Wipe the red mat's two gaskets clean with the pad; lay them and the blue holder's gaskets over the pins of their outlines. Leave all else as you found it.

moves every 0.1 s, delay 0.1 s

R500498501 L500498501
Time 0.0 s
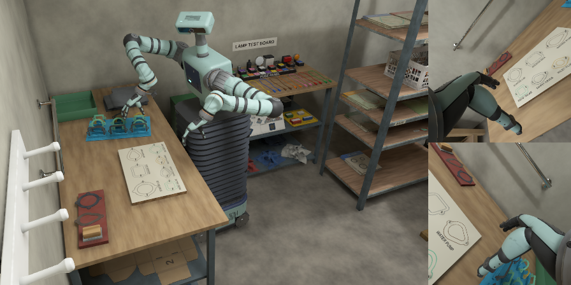C533 R402731669500600500412500453080t513490603i518589604m503590605e394659745 L482723599500600500588500547081t513510603i518411604m503411605e571696628

R500498501 B499502503
L501498502 B497508511
B494516522
R504498499 B491524534
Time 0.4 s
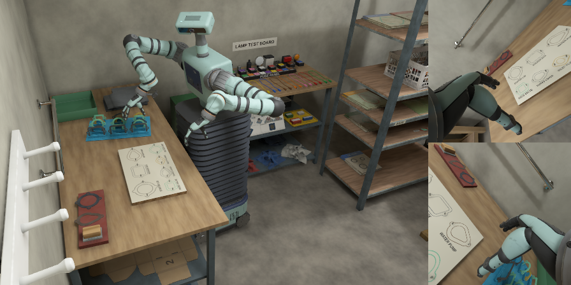C533 R406731664501600500414501450080t513490603i518589604m503590605e396659738 L488722597501600500586500550081t513510603i518411604m503411605e578697628

B487531544
B484537553
B482542560
B480547567
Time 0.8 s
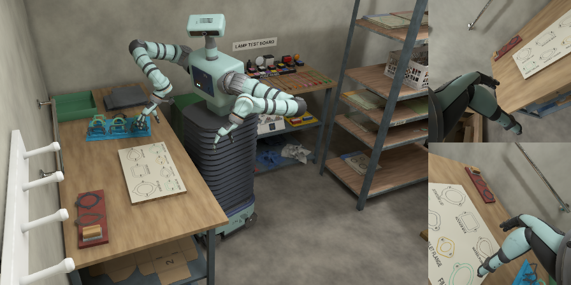C533 R433731640500600500423500437080t513490603i518589604m503590605e411659712 L525723586500600500578500563081t513510603i518411604m503411605e608697632

B478550572
B477552576
B476553577
B476554577
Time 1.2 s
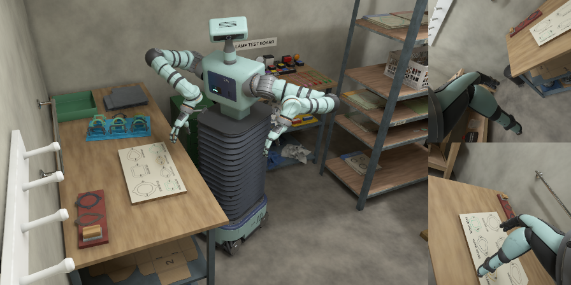C533 R478731613500600501439500421080t513490603i518589604m503590605e440659678 L580723581500600500561500579081t513510603i518411604m503411605e650697645

B477553576
B478550572
B480546567
L497497502 B482542560
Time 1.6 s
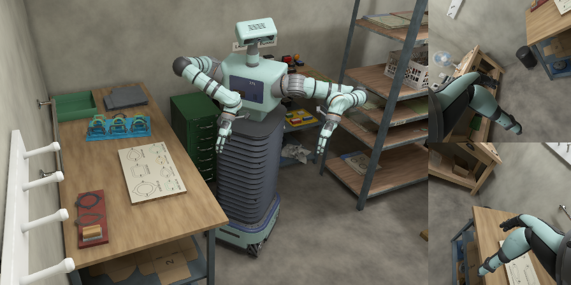C533 R521731598500600501456500410080t513490603i518589604m503590605e466659658 L627723588500600500544500590081t513510603i518411604m503411605e679697661

B485536552
B487530544
B490523534
B494516522
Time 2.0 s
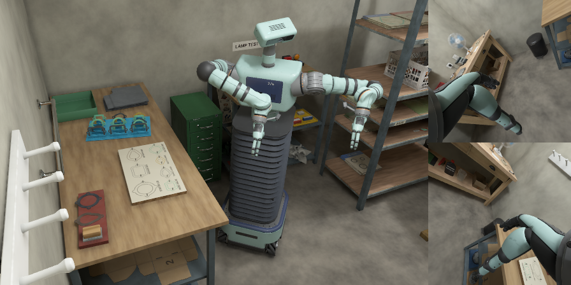C533 R557731594500600500471500404080t513490603i518589604m503590605e498659641 L664723600500600500529500596081t513510603i518411604m503411605e706696684

B497508511
B503502505
B512497508
B524495517
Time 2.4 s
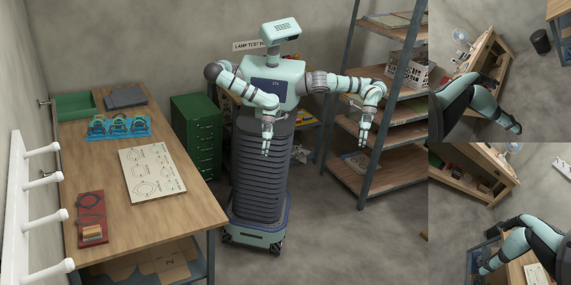C533 R562730592500600500474500403080t513490603i518589604m503590605e501659637 L668722602500600500526500597081t513510603i518411604m503411605e708696686

B535493525
B545492532
B553491538
B558490542
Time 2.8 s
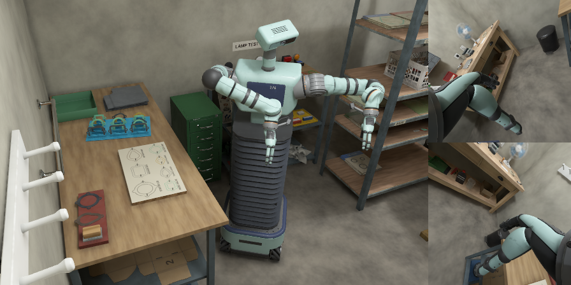C533 R564730576500600500482500402080t513490603i518589604m503590605e501659620 L669722595500600500518500598081t513510603i518411604m503411605e704696683

B561490544
B562490544
B560490543
B556490541
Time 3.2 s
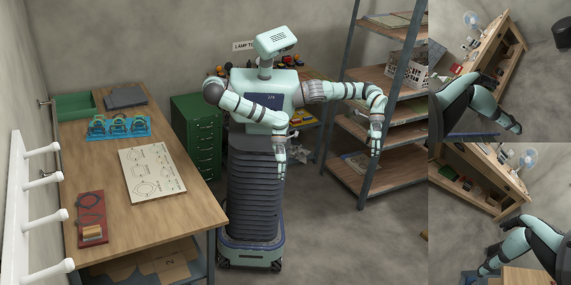C533 R572731550500600500495500400080t513490603i518589604m503590605e503659586 L673723582500600500505500600081t513510603i518411604m503411605e696696675

B550491537
B542493530
B532495523
B520496515
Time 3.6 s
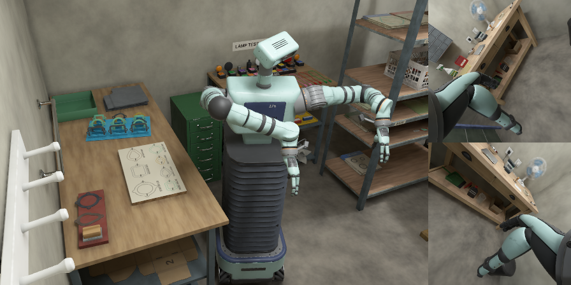C533 R581731529500600501506501400080t513490603i518589604m503590605e509659554 L678723572500600500494500600081t513510603i518411604m503411605e689697667

B508498506
hold
hold
hold
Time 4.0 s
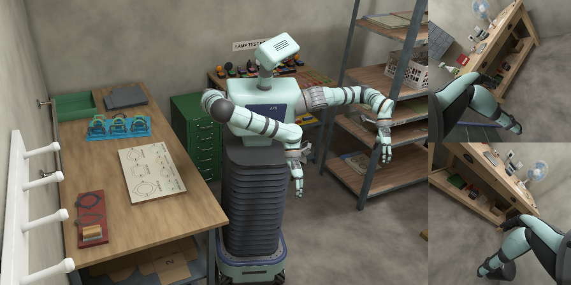C533 R582730529500600500507500400080t513490603i518589604m503590605e510659551 L678722573500600500493500600081t513510603i518411604m503411605e688697667

hold
hold
hold
hold
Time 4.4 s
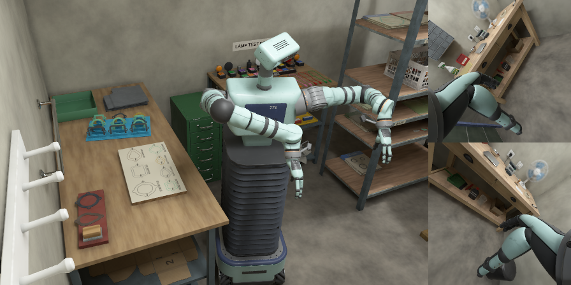C533 R582731527500600501507501400080t513490603i518589604m503590605e509659551 L678723572500600500493500600081t513510603i518411604m503411605e688696666

hold
R498498499
R494496487501503498500
R484491466502508494500e478512494
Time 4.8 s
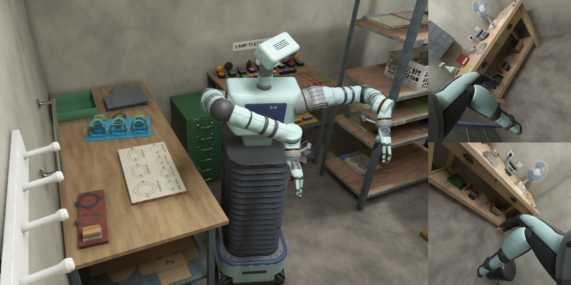C533 R581730525501600501505501400080t513490603i518589604m503590605e508660551 L678723573500600500493500600081t513510603i518411604m503411605e688696666

R465486441503514491500e459522491
R435487418503521489500e443530493
R395493403503528489500e432536499
R350502404502534492500e422539511
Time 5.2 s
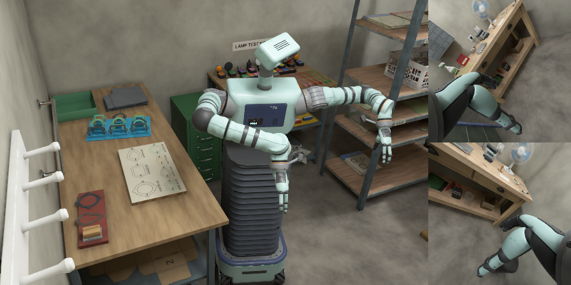C533 R553726492517599503476507403080t513490603i518589604m503590605e484672549 L678723572500600500493500600081t513510603i518411604m503411605e688697666

R305513422502538496500e419536524
R273519457502540501500e422530535
R260517500503539506500e429523545
R271508540503536510500e440512549
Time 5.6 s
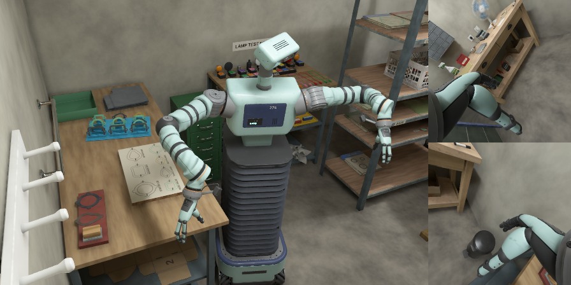C533 R472732472519598498432512428080t513490603i518589604m503590605e458683559 L678723572500600500493500600081t513510603i518411604m503411605e688697666

R301496567504532512500e454503548
R345485575504526512500e467499540
R392482566503519510500
R440486542502511507500
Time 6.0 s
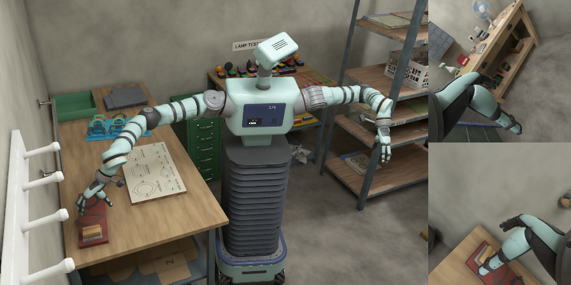C533 R389730505503600499406502467080t513490603i518589604m503590605e435685584 L678722573500600500493500600081t513510603i518411604m503411605e688697666

R477492518
hold
hold
R501498501500501500500
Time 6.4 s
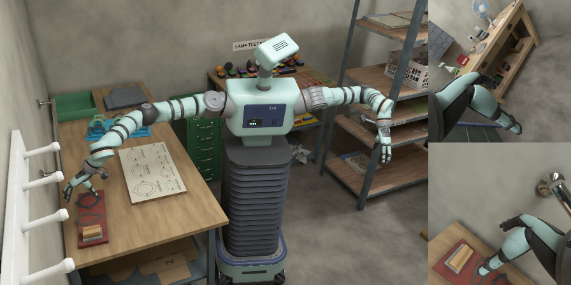C533 R383728509500600500405500470080t513490603i518589604m503590605e434683586 L678723572500600500493500600081t513510603i518411604m503411605e688697666

R500499501 L500499501
R500504500 L500504501
R501513500501500500500e500510498 L500513500e499503500
R501521500e498517498 L500521500501500500500e499510500
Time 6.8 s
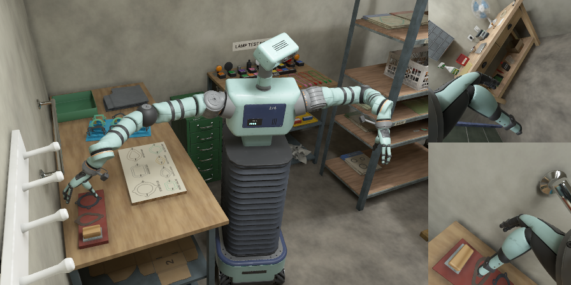C533 R382729509500600500404500471080t513490603i518589604m503590605e434684585 L678724572500600500493500600081t513510603i518411604m503411605e688697666

R501525500e497520500 L501525500e497518499
R500523500e496518501 L501523500e497520501
R500518501e497516502 L500519501e497517501
R500510503e497514502 L500512503499500500500e496514501
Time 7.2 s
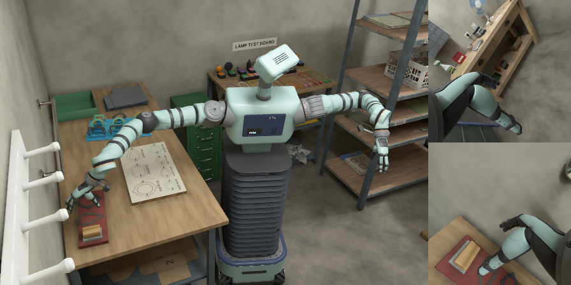C533 R383742509500600501404500471080t513490603i518589604m503590605e433692585 L678736572500600501493499600081t513510603i518411604m503411605e687704666

R500502503499500500500e497510503 L500505504e497510502
L500499502499500500500e499504501
R500496502 Le500497500
hold
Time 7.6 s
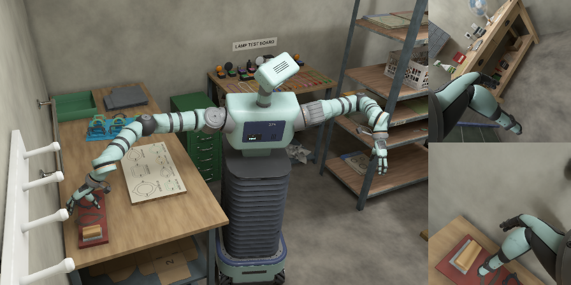C533 R383743509500600500404500471080t513490603i518589604m503590605e432696586 L678738572500600500493500600081t513510603i518411604m503411605e686708667

hold
R502510500500499500500
R503523500
R503529500
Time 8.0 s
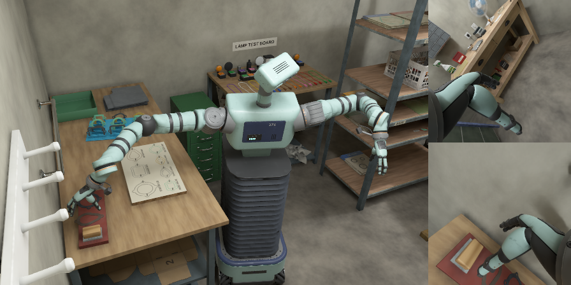C533 R383748509500600500405500470080t513490603i518589604m503590605e431698586 L678738572500600500493500600081t513510603i518411604m503411605e686707667

R504531500
R503529501
R502524501
R501517501
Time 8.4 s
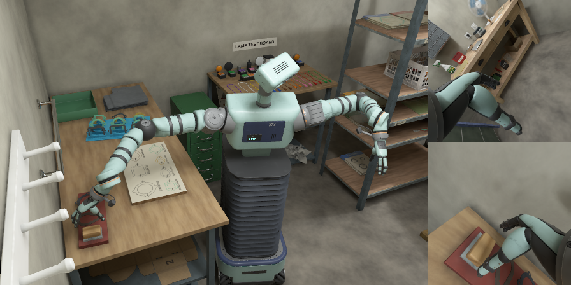C533 R384760509500600500404500470080t513490603i518589604m503590605e431701586 L678738572500600500493500600081t513510603i518411604m503411605e686707667

R501512501
hold
R500500501
hold
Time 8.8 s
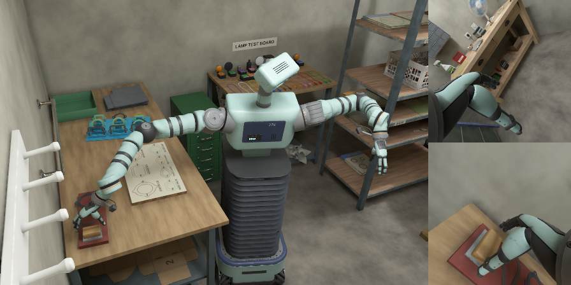C533 R384765509500600500404500470080t513490603i518589604m503590605e431704585 L678738572500600500493500600081t513510603i518411604m503411605e686708667

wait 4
R501497502
hold
hold
R500498501
hold
R500503501t500505501i500495501m500494500
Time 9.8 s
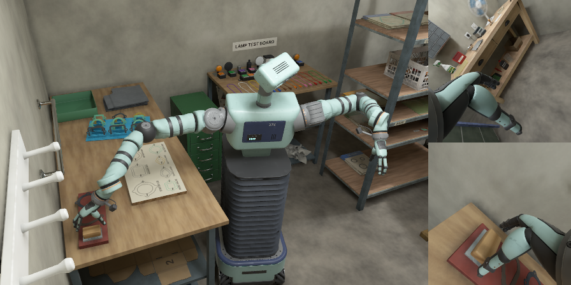C533 R385764509500600500405500470080t513490603i518589604m503590605e431704585 L678738572500600500493500600081t513510603i518411604m503411605e686707667

R501511501t500511501i500489501m500489500
R501515501t500511501i500488501m500488500
R500515501t500513500i500488500m500488500
R500510502t500511500i500493500m500488500
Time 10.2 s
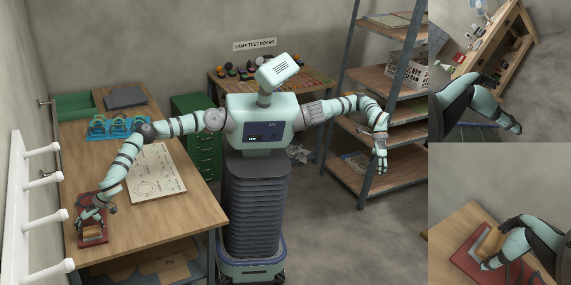C533 R385769509500600500404500470065t513500605i518578606m503579605e432707584 L678738572500600500493500600081t513510603i518411604m503411605e686707667

Rt500501500i500501500m500495500
R501500501t500516500i500492500
Rt501533496i499481499m500491499
Rt503545491i499472497m500486498
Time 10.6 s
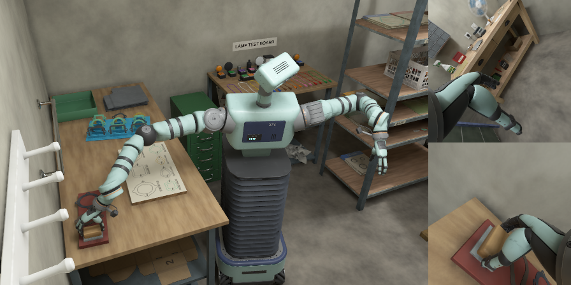C533 R385771509500600500404500470060t512503604i517575605m503576605e432707584 L678738572500600500493500600081t513510603i518411604m503411605e686707667

R500499501
R500497501t504544489i500470495m500483497
R500493501
R496489508
R489486520
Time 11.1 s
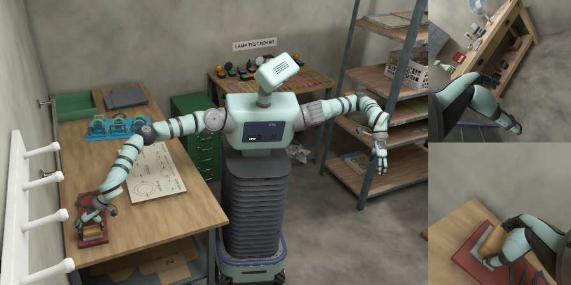C533 R384769510500600500404500470059t513504605i518575605m503576605e431706586 L678738572500600500493500600081t513510603i518411604m503411605e686708667

R482488532
R478492540
R476496544
R475498545
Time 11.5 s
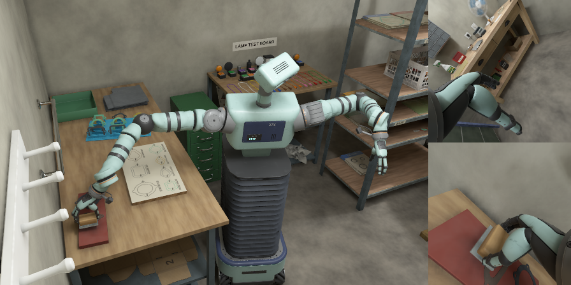C533 R375767527500600500405500470059t513504605i518575605m503576605e428697597 L678738572500600500493500600081t513510603i518411604m503411605e686708667

R475498544
R475498544
R475499544
R475499544
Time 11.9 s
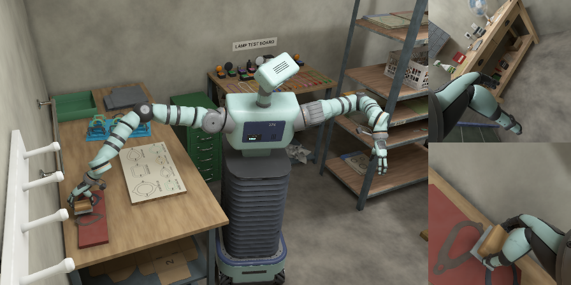C533 R364767546500600500405500470059t513504605i518575605m503576605e428688604 L678738572500600500493500600081t513510603i518411604m503411605e686707667

R477500542
R480501537
R483502530
R488504523
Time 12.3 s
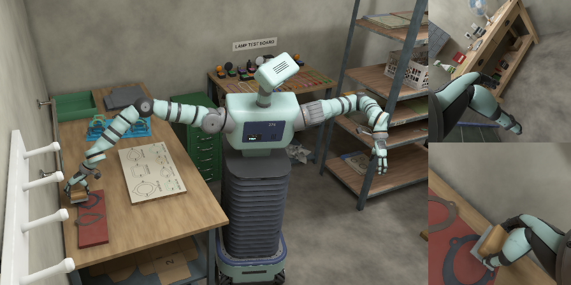C533 R356768561500600500405500470059t513504605i518575605m503576605e429686607 L678738572500600500493500600081t513510603i518411604m503411605e686707667

R493504514
R497501507
R500499502
hold
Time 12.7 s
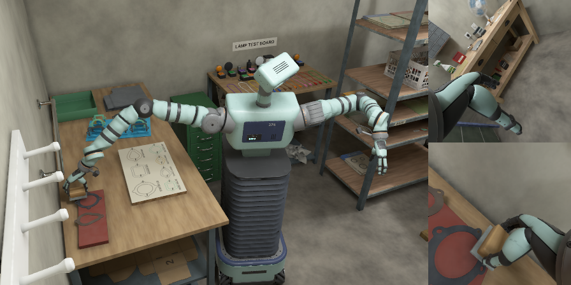C533 R354769566500600500405500470059t513504605i518575605m503576605e428686607 L678738572500600500493500600081t513510603i518411604m503411605e686707667

hold
R502502501
R504506501
R513504504500500499500
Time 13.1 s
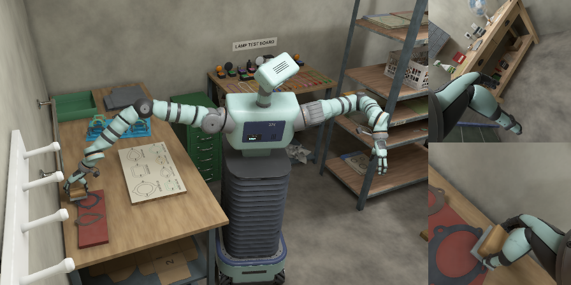C533 R354771566500600500405500470059t513504605i518575605m503576605e428687607 L678738572500600500493500600081t513510603i518411604m503411605e686707667

R523501508
R528501510
R529501510
R529501510e508481504
